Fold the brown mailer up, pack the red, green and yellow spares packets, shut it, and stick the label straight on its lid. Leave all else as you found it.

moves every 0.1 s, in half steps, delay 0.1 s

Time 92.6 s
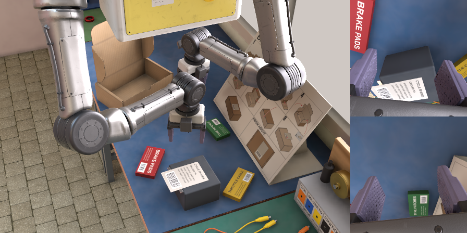C541 R516737562494600507582501557072e572680498 L511734495500600500599500489079e448677444

R560504411494512494500 L587506447499530498500
R560508411493512495500 L587508447500530500500
R553532427493510495500 L587510447500530500500
R537564447495508496500 L585516448499530498500
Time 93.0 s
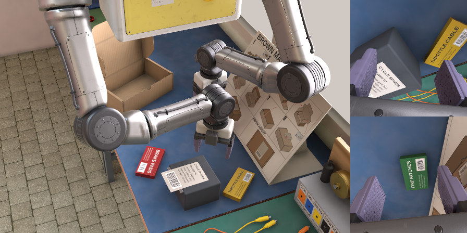C541 R529738542498600502587500549072e581669482 L530736483500600500594501467079e459676446

R518562471 L569538459499524498500
R508528489 L546568472500516500500e542504538
L526562485500510500500
L509530495
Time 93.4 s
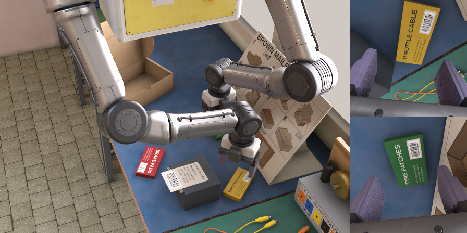C541 R535748535500600500589500546072e583666479 L546744474500600500587501450079e471675451

R497500499
hold
hold
hold
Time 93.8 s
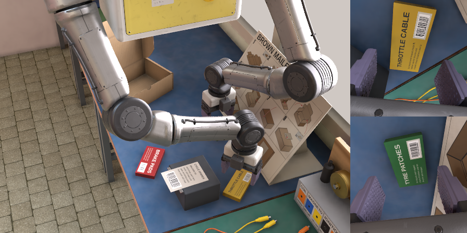C541 R535748535500600500589500546072e583666479 L547748473500600500586500448079e472675453

R500542500500498500500 L500506500
R500576500500496500500
R500556500 L499502503
hold
